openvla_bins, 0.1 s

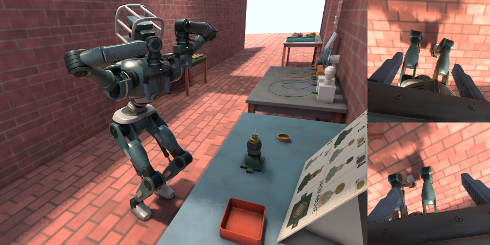R -112 -128 1024, 5 91 41, -62 35 -70, 110. L 4 -290 1233, 5 91 41, -60 36 -71, 88. Base. Camera 544, -5 -91 -41

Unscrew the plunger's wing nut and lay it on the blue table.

138 125 133 128 125 127 255 140 133 135 127 117 123 162 128 128 128
